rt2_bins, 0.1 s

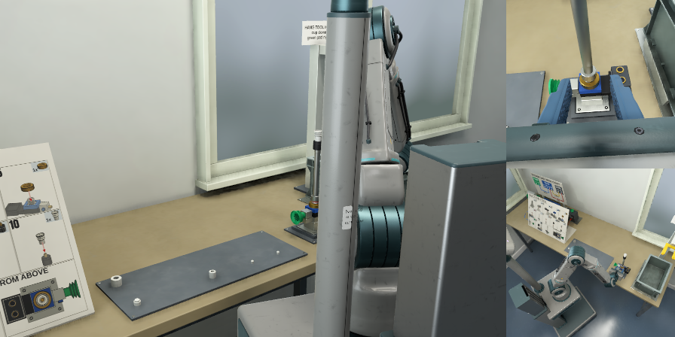R 555 -174 165, 81 29 -52, 34 -94 0, 43. Base. Camera -665 463 610, 91 -30 -29, -31 -95 1

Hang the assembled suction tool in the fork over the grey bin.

0 129 129 127 129 128 128 155 128 128 128
